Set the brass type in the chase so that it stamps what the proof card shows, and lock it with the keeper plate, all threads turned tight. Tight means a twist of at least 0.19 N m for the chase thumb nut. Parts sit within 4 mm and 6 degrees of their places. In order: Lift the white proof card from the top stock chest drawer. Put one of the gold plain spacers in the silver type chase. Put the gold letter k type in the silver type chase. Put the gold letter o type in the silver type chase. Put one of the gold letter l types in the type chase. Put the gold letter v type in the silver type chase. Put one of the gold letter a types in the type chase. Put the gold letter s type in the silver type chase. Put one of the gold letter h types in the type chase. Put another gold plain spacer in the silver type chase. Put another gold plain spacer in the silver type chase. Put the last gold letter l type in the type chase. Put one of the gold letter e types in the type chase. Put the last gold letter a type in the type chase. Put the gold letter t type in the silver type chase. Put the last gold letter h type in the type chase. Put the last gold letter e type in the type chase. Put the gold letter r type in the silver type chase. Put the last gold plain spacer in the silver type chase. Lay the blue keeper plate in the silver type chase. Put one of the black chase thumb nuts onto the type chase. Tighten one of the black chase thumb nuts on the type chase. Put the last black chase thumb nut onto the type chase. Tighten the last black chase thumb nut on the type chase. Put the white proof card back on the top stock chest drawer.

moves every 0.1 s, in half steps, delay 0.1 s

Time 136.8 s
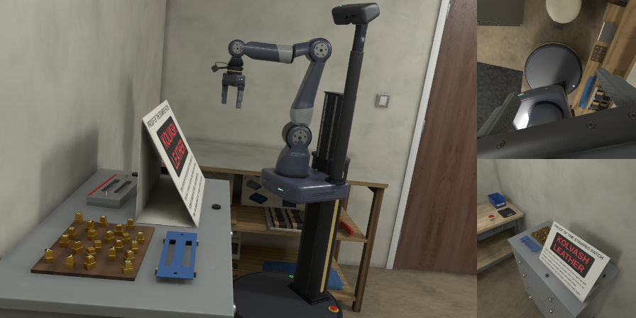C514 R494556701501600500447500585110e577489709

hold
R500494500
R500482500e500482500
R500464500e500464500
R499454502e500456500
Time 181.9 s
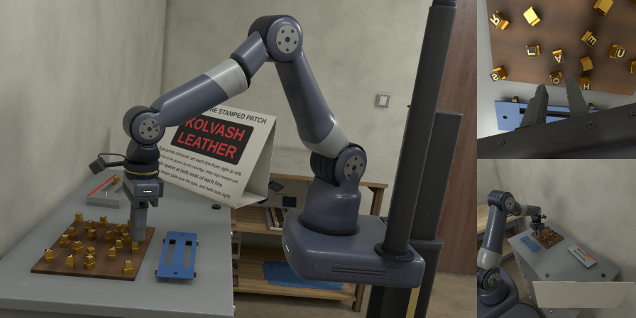C514 R456601458500600500455500589027e520492491

R502524504
R502522504
R504514502
R504508502500500502491
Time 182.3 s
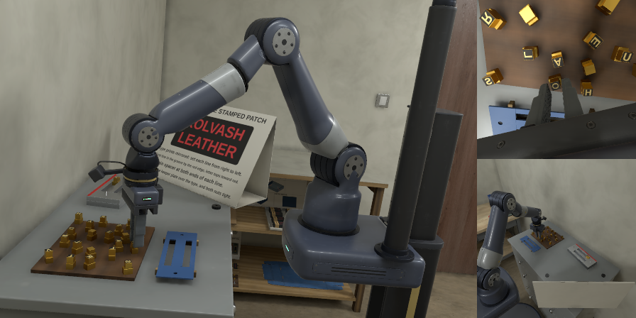C514 R455605458500600500454500589018e518494490

hold
R502500502500500500496
hold
R502500502500500500496
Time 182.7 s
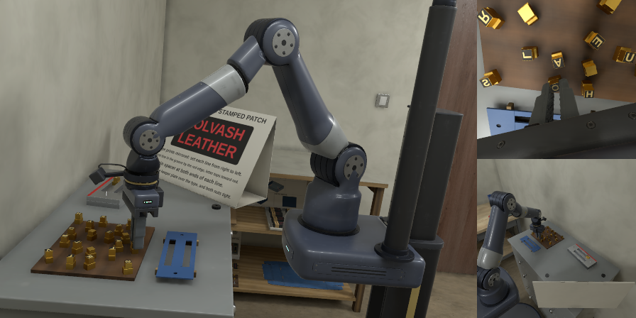C514 R456606458500600500454500589011e518494490

R504492502500500500504
R504480502
R502468502
R502462506500502500500
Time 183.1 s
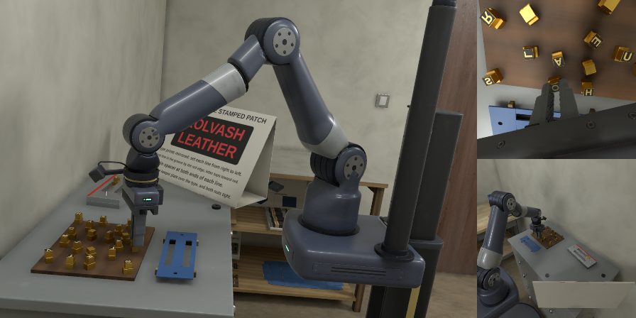C514 R456604458500600500454500589011e519493490

R495462520500512500500
R486470539500524500500
R475478567500542500500
R464484594500558500500
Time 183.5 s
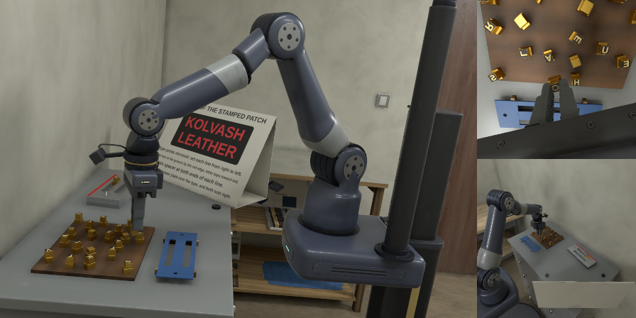C514 R454596462500600500463500593011e521490494

R459492610500568500500
R455498616500572500500
R453500618500574500500
R455500614500572502500
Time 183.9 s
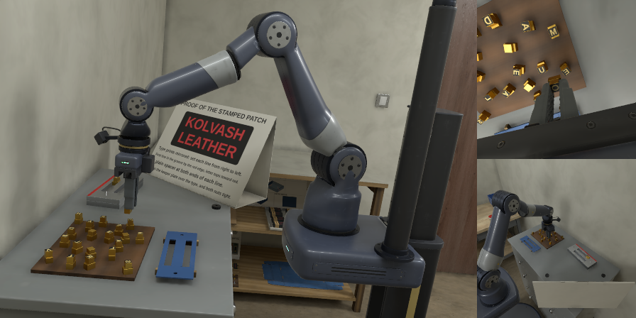C514 R445594484501600500512500599011e517490504

R455500618500574502500
R455500614500572500500
R455502616502574500500
R455500614502572500500
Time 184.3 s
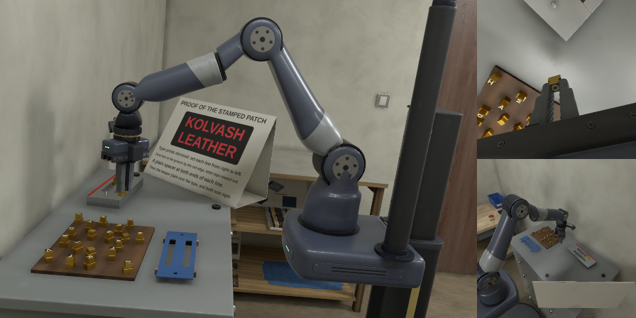C514 R434594509500600499563500578011e511493515

R455500614500572502500
R455504614500572502500
R459508610500570500500
R462510600500564500500
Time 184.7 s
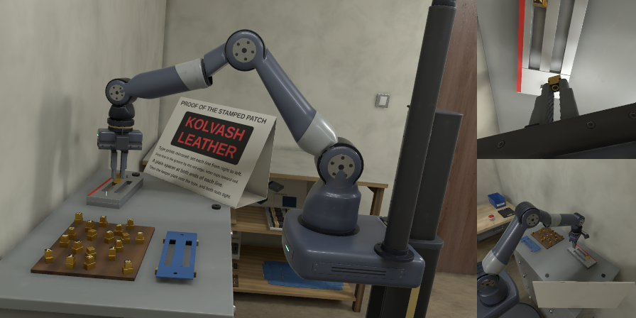C514 R423594534500600500595500533011e504501526

R473516573502548500500
R484520549502532500500
R493514522500514502500
R500504506500504502500
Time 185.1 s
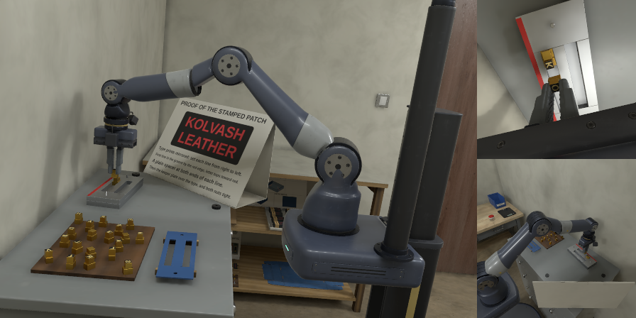C514 R416597551501600500600499495011e498510534

hold
hold
hold
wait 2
R504500498
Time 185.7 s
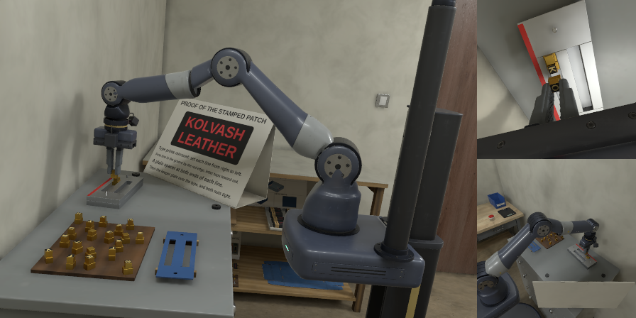C514 R416598552500600500600500493011e498511535

hold
hold
hold
R506508500
R506516500
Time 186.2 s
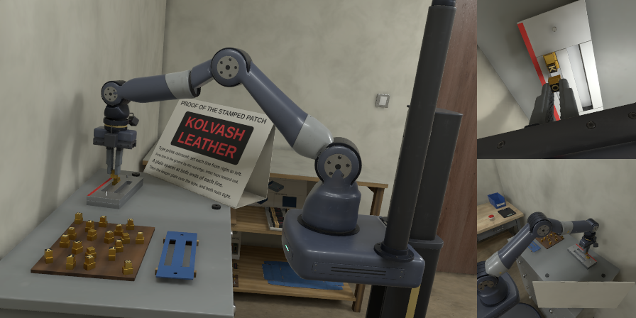C514 R416598552500600500600500493011e498511535

R506520502
R504522502
R504520500
R504516500
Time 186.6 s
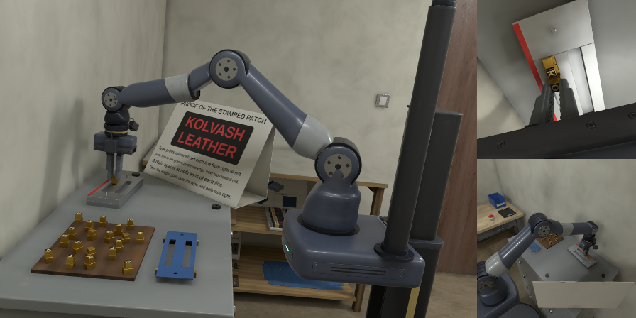C514 R416602552500600500600500493011e497512535

R504512502
R504508506
R504506504
hold
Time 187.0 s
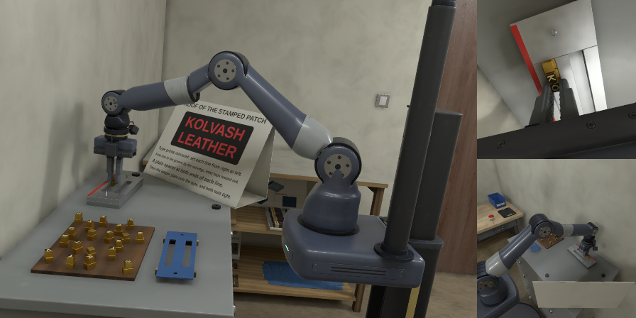C514 R416604553500600500600500493011e496513535

hold
R504502500500500500510
R504502500500500500507
hold
R504500500
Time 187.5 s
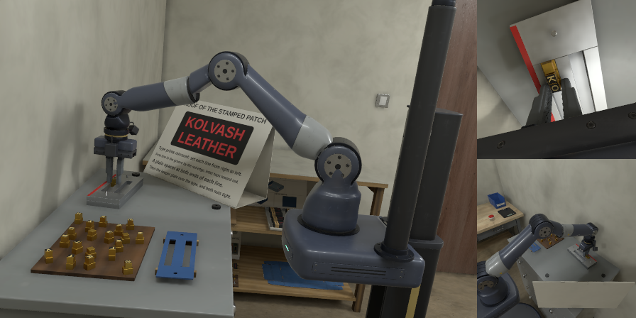C514 R416605553500600500600500493018e496513535

R504498500
R504486500
R504474498500498500503
R507472482500494500500
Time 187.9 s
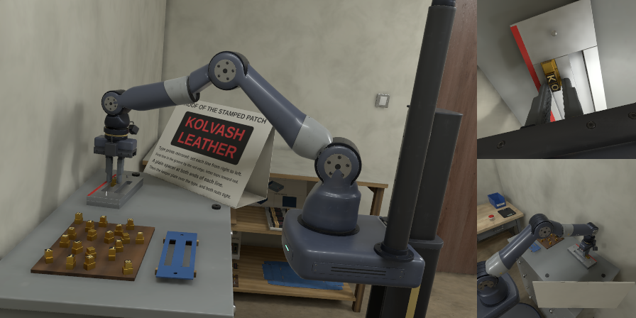C514 R416603553500600500600500493018e496513535

R508474460500486500500
R511480427500476500500
R514486401500468500500
R515492385500462502500
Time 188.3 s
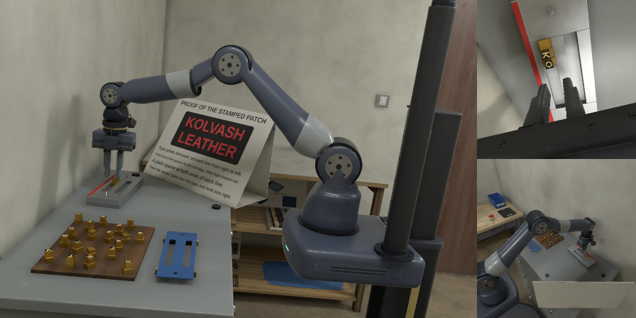C514 R417598544500600500600500504021e499508531

R515496377500458502500
R514500377500458500500
R516500377500458498500
R516500375498458498500
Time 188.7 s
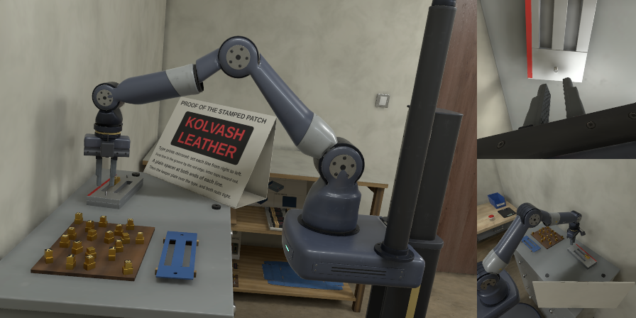C514 R420596518500600501594500534021e501504518

R516500377498460500500
R516502377498458500500
R517502379500458500500
R515502379500460500500
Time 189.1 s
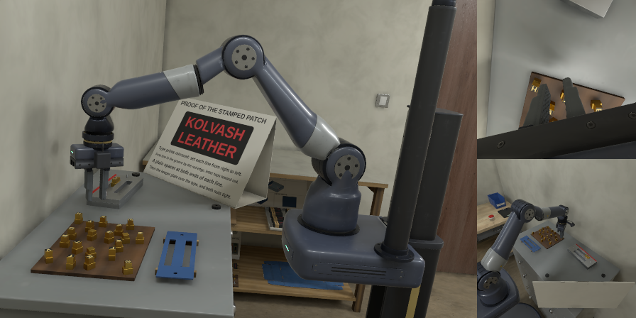C514 R422596490500600500578500562021e502504505

R515502379498460500500
R515506387498460500500
R515512393498462500500
R512518419500472502500
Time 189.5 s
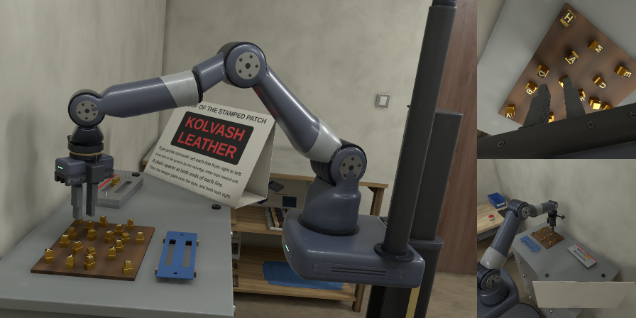C514 R425597464500600500556500583021e502508492

R510520448500482502500
R507514478
hold
R504502504498500500500
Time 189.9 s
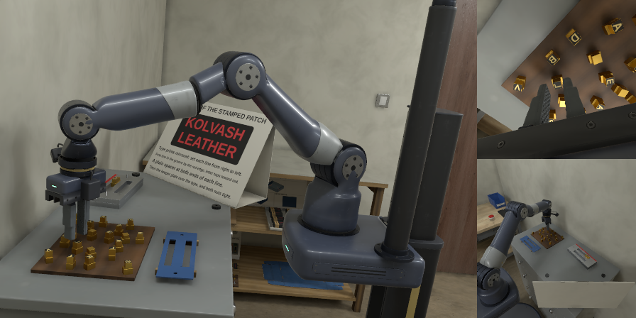C514 R426600451500600501543499590021e502513485

hold
R502502502500502500497
R502510502500506500500
R504520502500508500500
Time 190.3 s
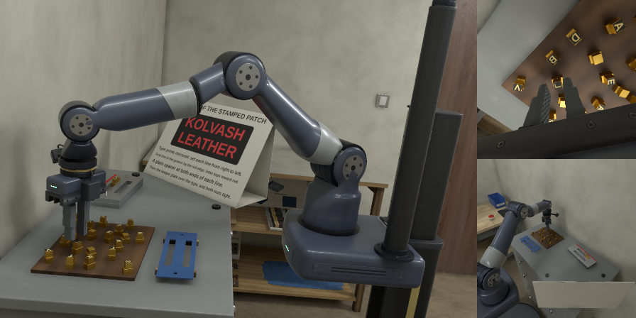C514 R426601451500600500543500590020e502513485

R504524504500506500500
R502522504
R502514502
R504506502500500500491
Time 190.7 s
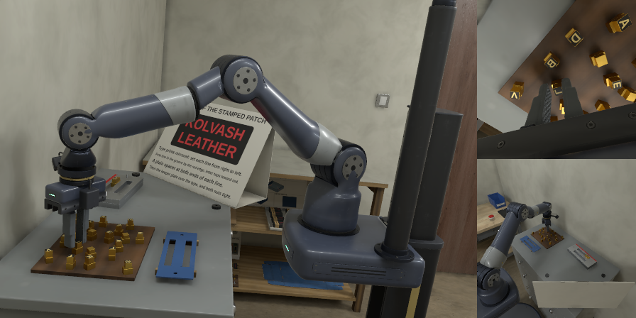C514 R426605451500600500547500588018e501515485

hold
hold
R504500504498500500496
hold
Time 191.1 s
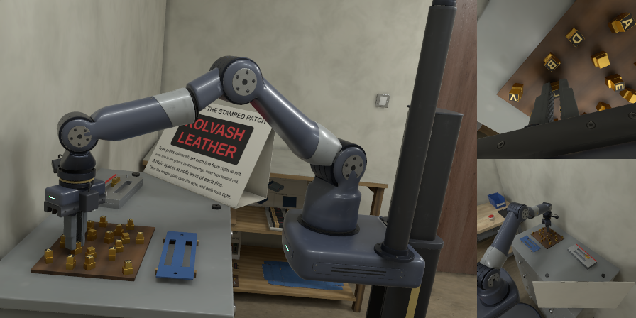C514 R426606451500600501547499588011e500515485

R504500502500500500496
R504498502500500500504
R504490502
R504480504
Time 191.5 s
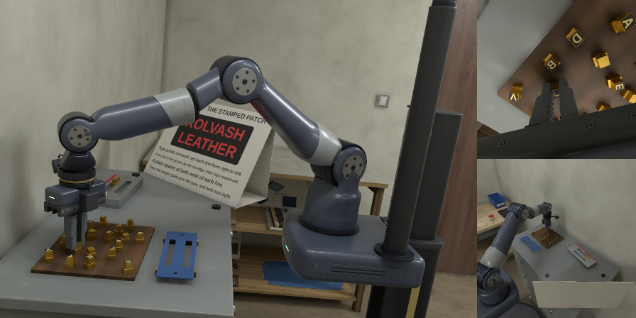C514 R426606451500600500547500589011e501515485

R504468504
R502460506
R501462520500490500500
R500472540500478500500
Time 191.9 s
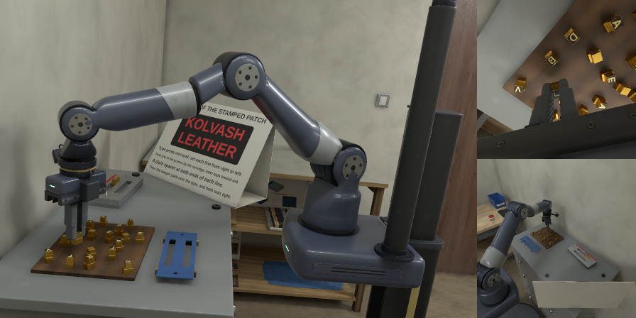C514 R426599451500600500547500588011e502513486

R497478570500460500500
R494484598500444500500
R491490613500436502500
R489496621502432502500
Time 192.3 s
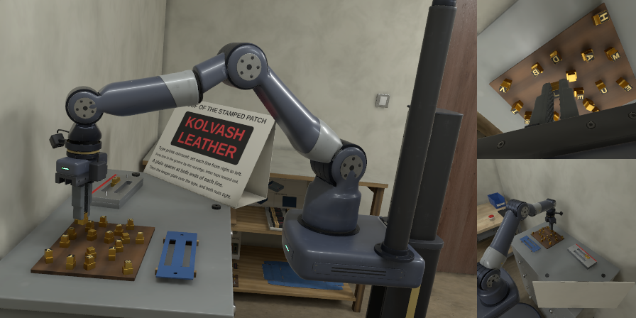C514 R425594465501600500520500598011e503507493

R491500621502432500500
R491500619502430500500
R491500619502430500500
R491500623500430500500
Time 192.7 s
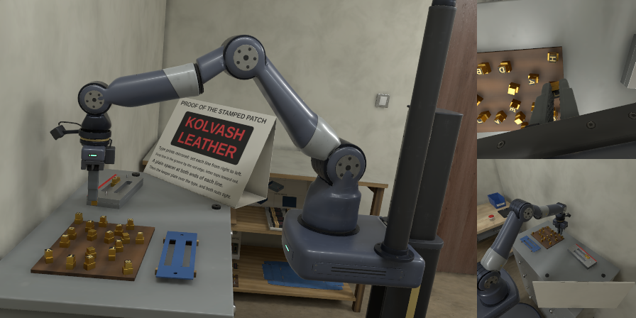C514 R422594491500600500468500595011e503503506

R490500623500430500500
R489500619502430502500
R491502619502430502500
R491504621500430500500
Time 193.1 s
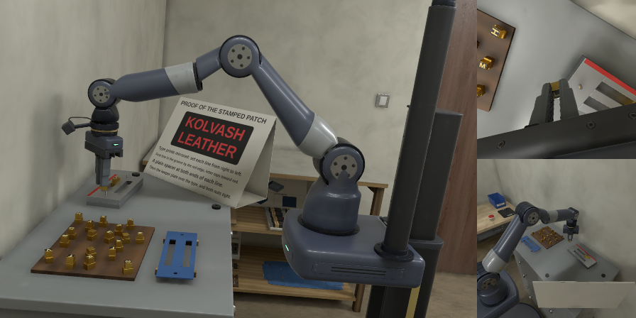C514 R419594517500600500425500566011e501503518

R491506617500432500500
R493510602502438502500
R498516578502452502500
R498520552502468500500
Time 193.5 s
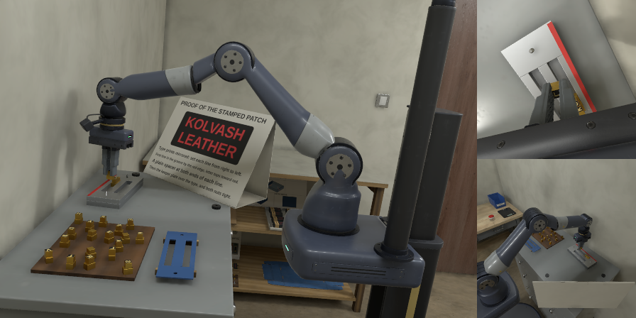C514 R417595542500600499402501521011e499508530

R501514522
R502504506500496502500
hold
R504500500500500500500
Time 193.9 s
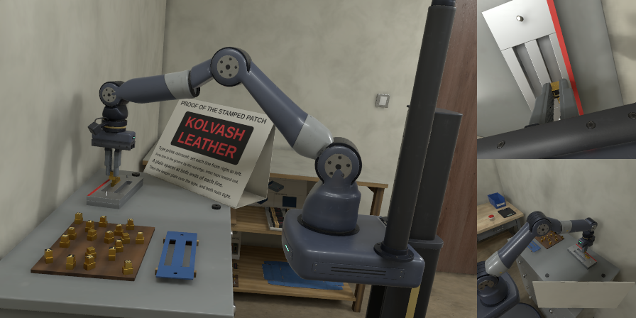C514 R416598549500600500400500507011e498510533

hold
hold
R504502500
R504504502
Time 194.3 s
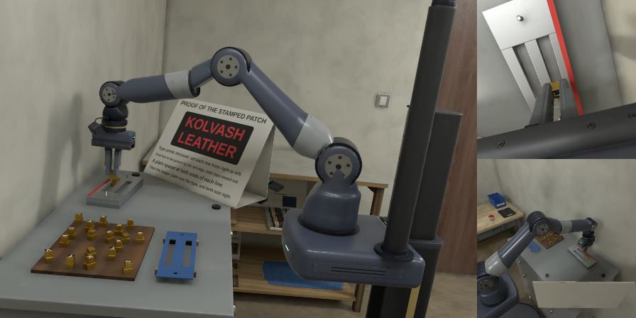C514 R416598549500600500400500507011e498510533

R504510502
R504514500
R504518500
R504520500
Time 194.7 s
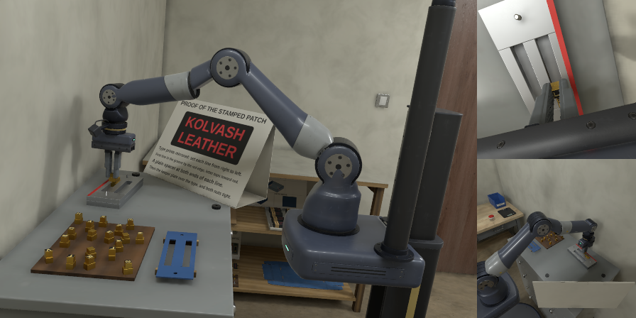C514 R416600549500600500400500507011e497511533

R504520500
R504516500
R504512502
R504508502
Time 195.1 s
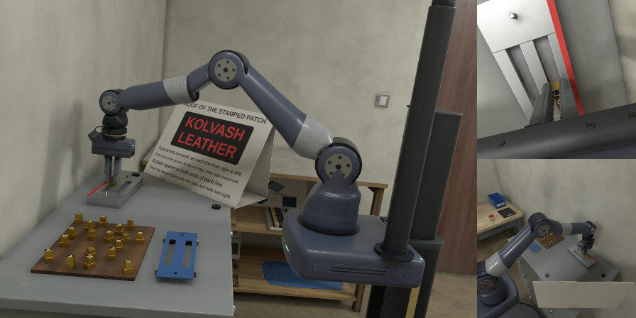C514 R416604549500600500400500507011e496512534

R504506502
hold
hold
R504500500500500500510
R504500500500500500507
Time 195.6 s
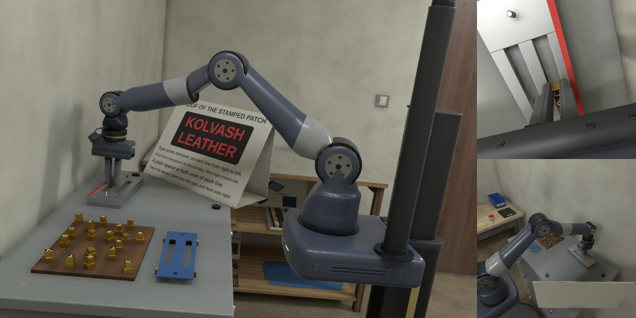C514 R416605549500600500400500507011e496513534

hold
hold
R504500500
R504488500
R504474498500500502509
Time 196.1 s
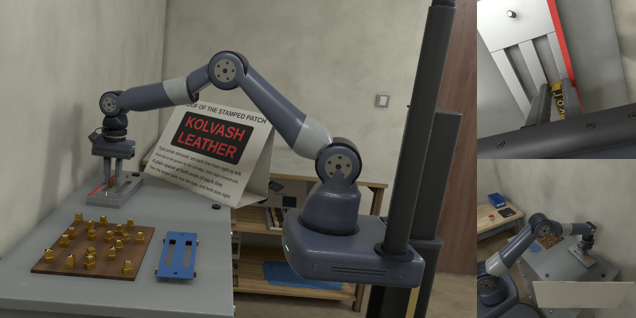C514 R416604549500600500400500507018e496513534

R505470484500504502500
R506474462500510500500
R505480432500516498500
R506486406500522500500
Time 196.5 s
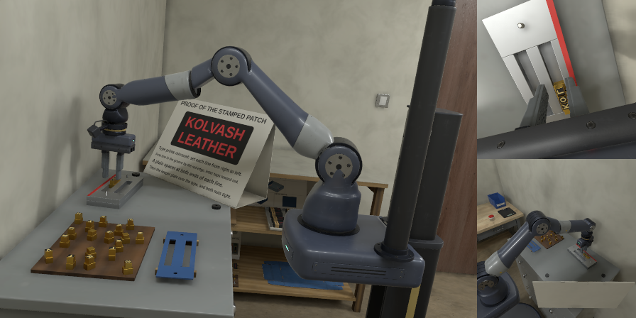C514 R416599545500600500401500510027e498509531

R507494390500524500500
R507496386498526500500
R507500386498528500500
R507500384500528500500
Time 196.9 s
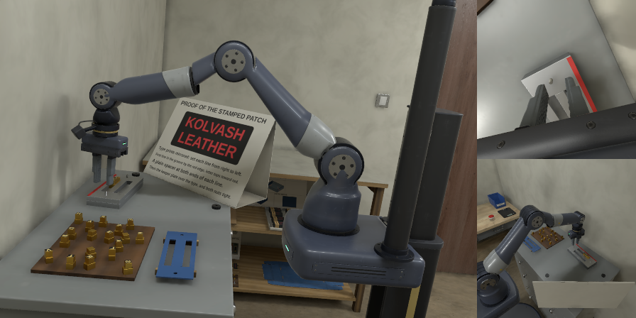C514 R417596522500600500404500528027e499506520

R509502381500528500500
R509502383498528500500
R507500382498528500500
R507500384498528500500
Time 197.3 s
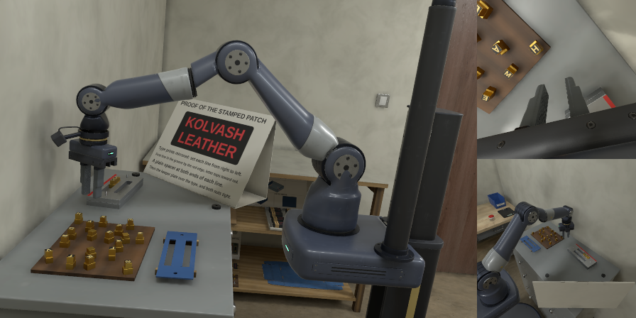C514 R418597496500600500412500548027e499507508

R507500384498526500500
R509502383498526500500
R509502385500528500500
R509502387500528500500
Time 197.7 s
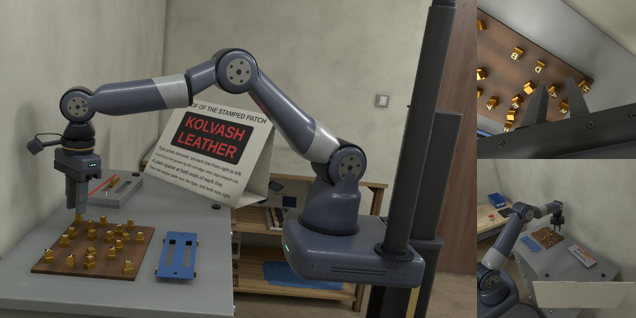C514 R418596470500600500424500565027e499512495

R509508391498526500500
R510512403498524500500
R509518430500518500500
R508522456500512500500
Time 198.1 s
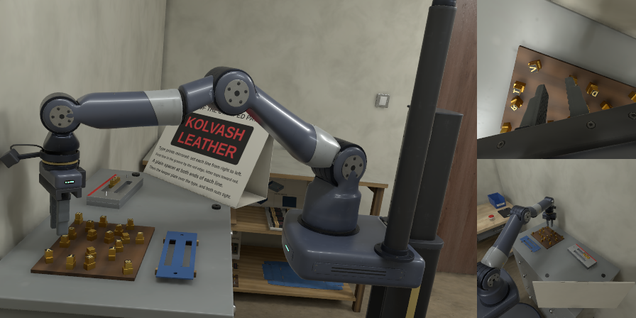C514 R419598446500600500439500579027e497523483

R507514482
R508504498
hold
hold
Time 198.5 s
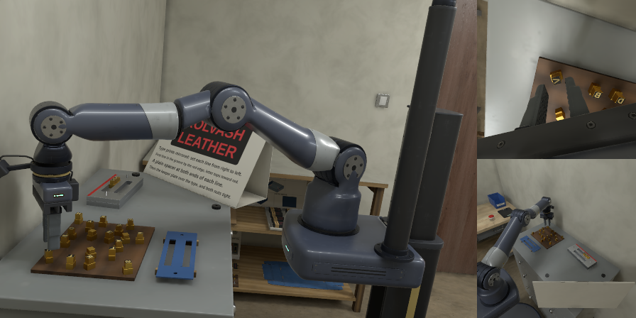C514 R419601439501600501443500582027e496529479

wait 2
R506502508
hold
R506500506
hold
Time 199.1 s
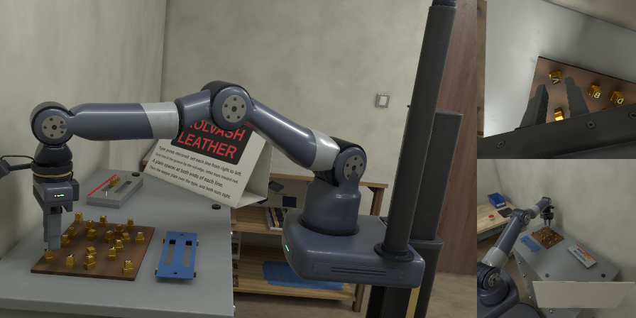C514 R419601440501600501443500582027e496529479

hold
R506510506498500500491
R506520506
R506524506
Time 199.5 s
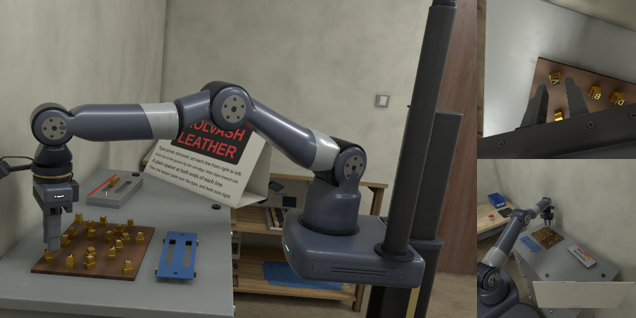C514 R419602440501600500443500582022e496529479

R506524504
R506514504500500502500
R506506504500500502491
hold
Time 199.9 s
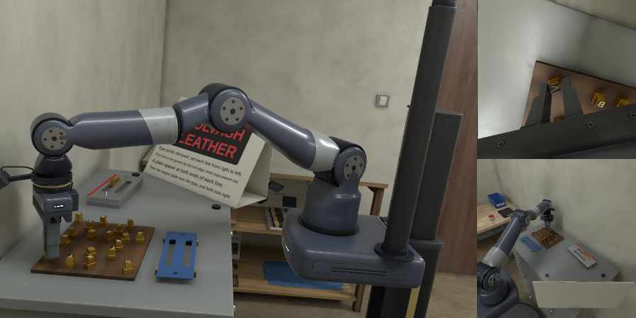C514 R419606440500600500443500582014e495530479

R506502504500500500496
hold
R508500506500500500496
R508492506500500500504
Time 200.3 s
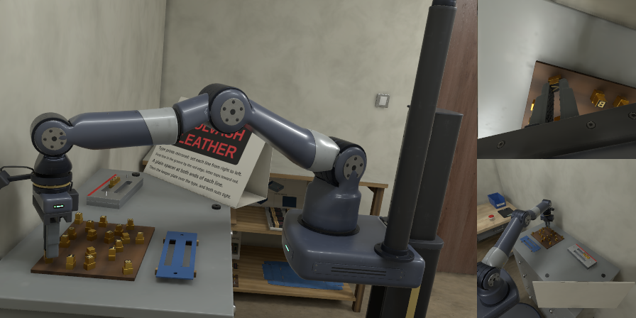C514 R419606440500600500443500582011e495531479

R506480506
R506468504
R508462508500502500500
R507462520500510500500
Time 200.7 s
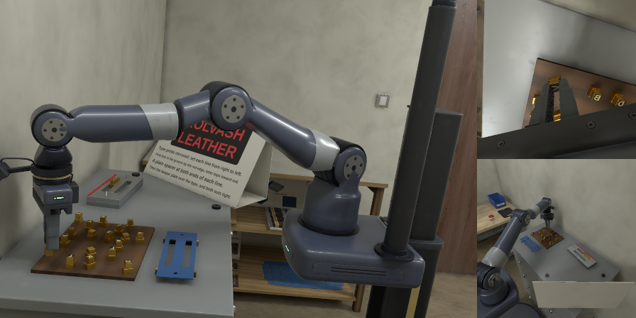C514 R419601440500600500443500582011e496529479

R504470540500522500500
R503478570500540500500
R502484594498554500500
R501490608498564502500
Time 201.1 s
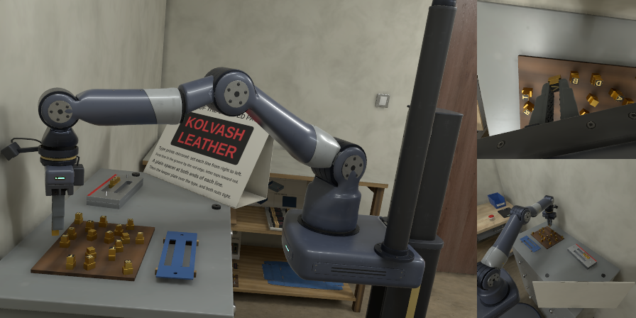C514 R419595450500600500463500593011e497522484

R499496614500568500500
R499500616500570500500
R499500614500568500500
R501500616500568500500
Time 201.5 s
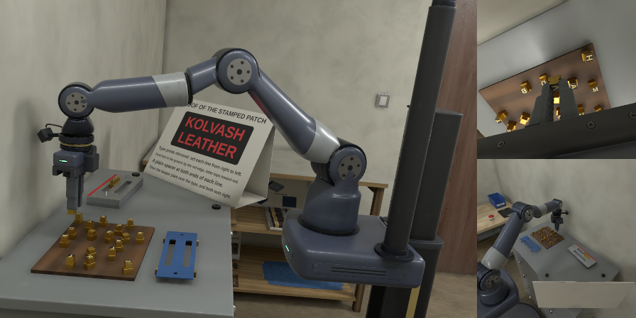C514 R418594475500600500514500599011e499511496

R501500616500568500500
R501500614502568500500
R499500614502570500500
R499500614500570500500
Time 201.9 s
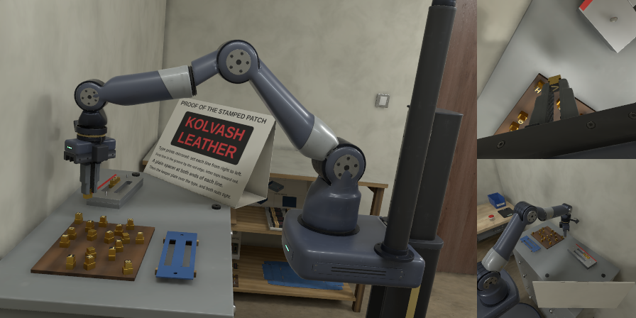C514 R417594500500600500562500578011e500506508

R501500614500568500500
R501502616500570500500
R499502612500568500500
R499506608500564500500
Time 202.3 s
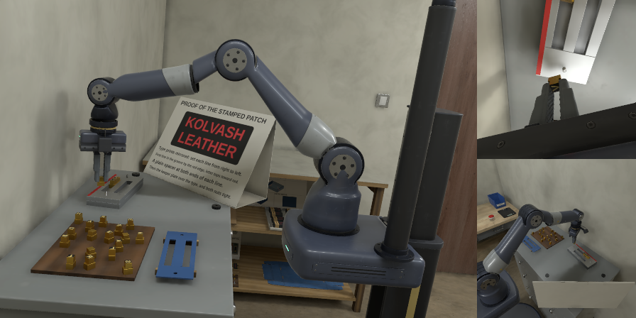C514 R416594525500600500593500536011e499506520

R500512598500558500500
R501516574500544500500
R502520548502530500500
R503514524
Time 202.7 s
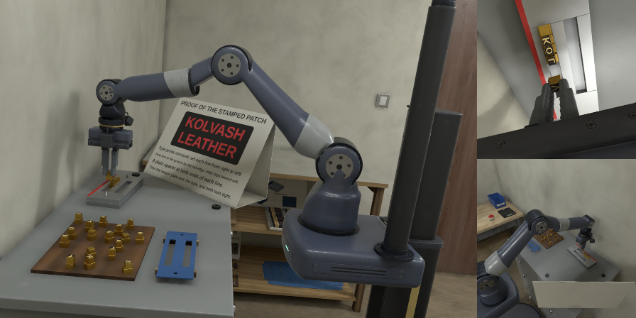C514 R415596544501600500600499497011e498509530

R504504506500504502500
hold
hold
hold
